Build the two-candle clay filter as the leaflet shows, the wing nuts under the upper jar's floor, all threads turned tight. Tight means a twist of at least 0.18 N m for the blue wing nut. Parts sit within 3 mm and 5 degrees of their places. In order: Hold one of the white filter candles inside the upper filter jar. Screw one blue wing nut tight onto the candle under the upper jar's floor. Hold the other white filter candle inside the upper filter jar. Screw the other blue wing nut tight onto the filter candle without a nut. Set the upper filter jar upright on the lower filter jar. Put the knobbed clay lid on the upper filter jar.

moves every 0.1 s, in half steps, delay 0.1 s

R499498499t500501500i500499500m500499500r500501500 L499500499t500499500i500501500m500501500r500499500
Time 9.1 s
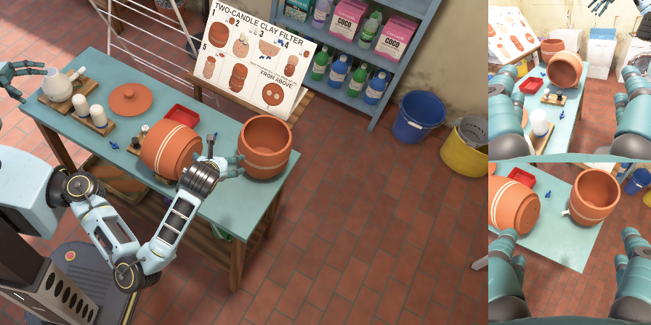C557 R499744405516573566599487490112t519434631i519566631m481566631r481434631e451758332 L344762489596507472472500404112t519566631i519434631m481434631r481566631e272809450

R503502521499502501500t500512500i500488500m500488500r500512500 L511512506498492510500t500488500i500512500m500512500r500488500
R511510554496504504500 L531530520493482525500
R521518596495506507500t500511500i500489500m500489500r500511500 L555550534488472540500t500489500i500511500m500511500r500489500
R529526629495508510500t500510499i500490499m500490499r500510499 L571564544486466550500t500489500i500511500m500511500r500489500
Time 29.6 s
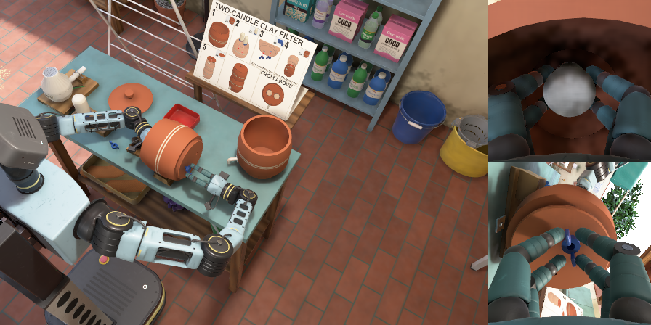C557 R476817440414500552489402481013t519485631i519515631m481516631r481487631e497778350 L453816454566504425507599512033t519524630i519475630m481475630r481525630e346800469

R513498488409500554500t500499500m500498499r500501500 Li502536482m502536482r502464483
R528498480455500527500t500507498i500491497m500488496r500508497 Li502536482m502536482r502464483
R527498482519500488500t500515495i500481492m500477491r500519492 Li502536482m502536482r502464483
R516498488573500456500t500516494i500479490m500475489r500521490 Li502536482m502536482r502464483
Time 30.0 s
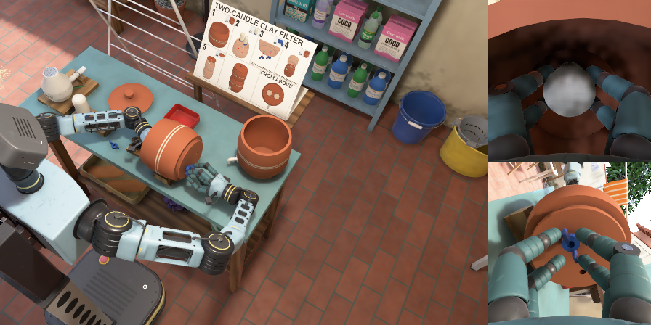C557 R478817438414500552516405526008t519486630i519511630m481514630r481490630e498776350 L453816454566504425507599512033t519524630i519475630m481475630r481525630e346800469

R504498496610500434500t500508497i500490495m500488495r500510495 Li502536482m502536482r502464483
R500500500628500424500t500493503i500510504m500508503r500491503 Li502536482m502536482r502464483
R500500500634500421500 Li502536482m502536482r502464483
R499500499635500420500m500507503r500492503e496512498 Li502536482m502536482r502464483
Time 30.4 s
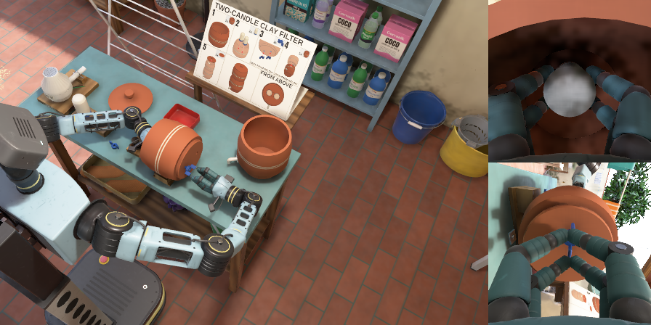C557 R480817438414500552482406471001t519490629i519507628m481508629r481492629e497778350 L453816454566504425508599512033t519524630i519476630m481475630r481525630e346800469

R497498500635500420500 Li502536482m502536482r502464483
R497498500636500419500 Li502536482m502536482r502464483
R497498500636500419500 Li502536482m502536482r502464483
R497498500636500419500 Li502536482m502536482r502464483
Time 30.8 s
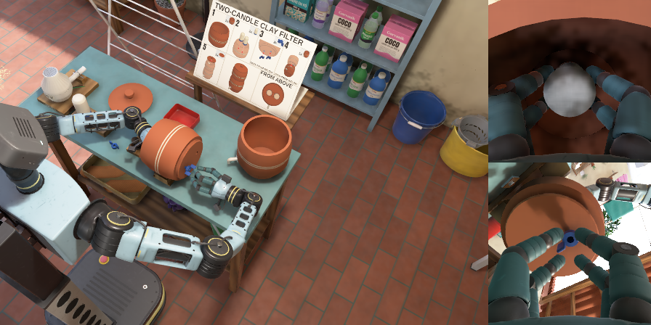C557 R480817438415500552451465420012t519486631i519514631m481514631r481487631e496780349 L453816454566504425508599512033t519524630i519476630m481475630r481525630e346800469

R497496500635500420500 Li502536482m502536482r502464483
R497496500635500420500e496514501 Li502536482m502536482r502464483
R499496499635500420500 Li502536482m502536482r502464483
R499498499636500419500 Li502536482m502536482r502464483
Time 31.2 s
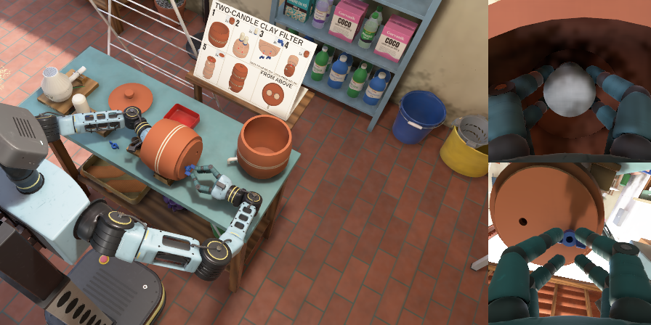C557 R480816438415500552455549425012t519486631i519514631m481514631r481486631e495782348 L453816454566504425508599512033t519524630i519476630m481475630r481525630e346800469

R497498497636498419500 Li502536482m502536482r502464483
R494498500631498424500 Li502536482m502536482r502464483
R480498507595500445500 Li502536482m502536482r502464483
R466498516548500473500 Li502536482m502536482r502464483
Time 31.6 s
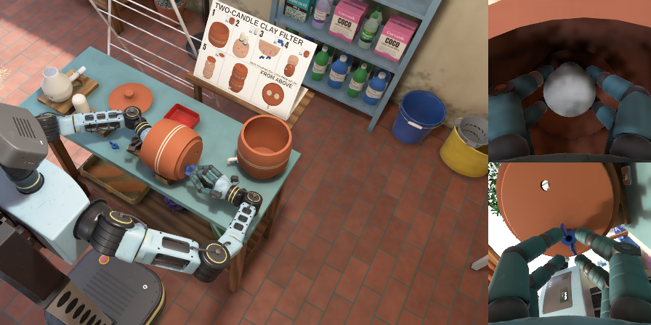C557 R480816438414500552489598481012t519486631i519514631m481514631r481486631e494785347 L453816454566504425508599512033t519524630i519476630m481475630r481525630e346800469

R469498517481500512500 Li502536482m502536482r502464483
R478498511427500544500e505490509 Li502536482m502536482r502464483
R490498504389500564500e509482510 Li502536482m502536482r502464483
R494500500372500573500t500501500 Li502536482m502536481r502464482
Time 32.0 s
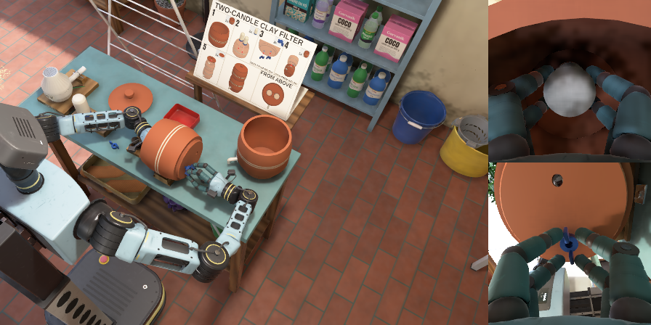C557 R476816440414500552483595472012t519485631i519514631m481514631r481486631e495784348 L453816454566504425507599512033t519524630i519476630m481475630r481525630e346800469

R496500498365500577500 Li502536482m502536481r502464482
R497500500364500578500 Li502536482m502536482r502464483
R497500500364502578500 Li502536482m502536481r502464482
R497500500365502580500 Li502536482m502536481r502464482
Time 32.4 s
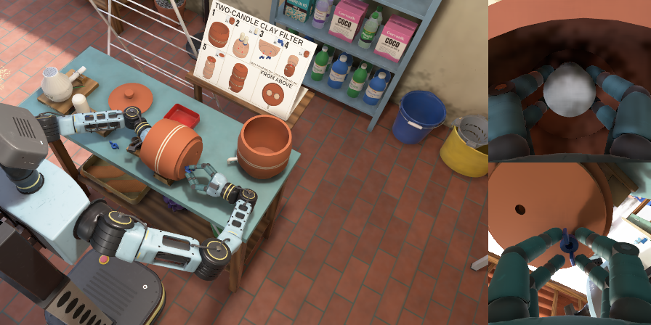C557 R476816440414500552453539421012t519485631i519514631m481514631r481486631e496782349 L453816454566504425507599512033t519524630i519476630m481475630r481525630e346800469

R496500498365500580500 Li502536482m502536481r502464482
R496498498365500580500t500501500e506482510 Li502536482m502536481r502464482
R496498498365500580500 Li502536482m502536481r502464482
R496498498364500578500 Li502536482m502536481r502464482
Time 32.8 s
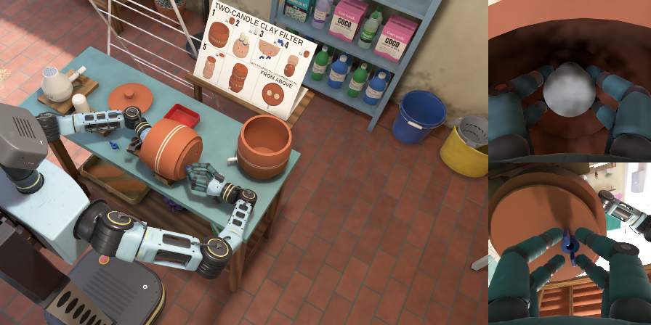C557 R476817440415500552454456423012t519486631i519514631m481515631r481486631e497779350 L453816454566504425507599512033t519524630i519476630m481475630r481525630e346800469

R496498498364500578500t500501500 Li502536482m502536481r502464482
R496498498365500580500m500498500 Li502536482m502536481r502464482
R496498498364500581500 Li502536482m502536481r502464482
R496498498371500577500 Li502536482m502536481r502464482
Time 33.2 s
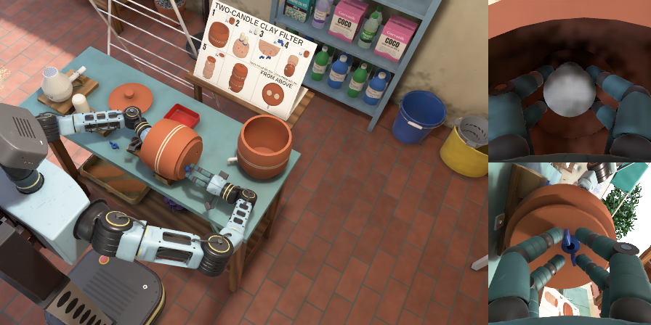C557 R476817440415500552487403479011t519486631i519514631m481515632r481486631e497777350 L453816454566504425507599512033t519524630i519476630m481475630r481525630e346800469

R496498498405500555500m500497499 Li502536482m502536482r502464482
R497498500446500532500 Li502536482m502536482r502464482
R497498500477500513500 Li502536482m502536481r502464482
Li502536482m502536481r502464482
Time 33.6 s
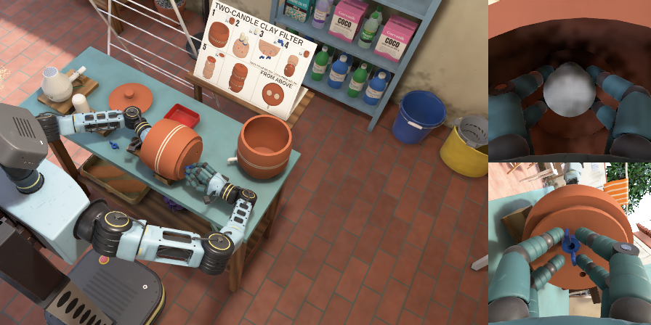C557 R475816440415500552517405528011t519486631i519514631m481515632r481486631e498776351 L453816454566504425507599512033t519524630i519476630m481475630r481525630e346800469

Rm500497499 Li502536482m502536482r502464482
Rt500499500 Li502536482m502536482r502464482
R500500497 Li502536482m502536482r502464482
R513498488 Li502536482m502536481r502464482
R528498480507500496500 Li502536482m502536481r502464482
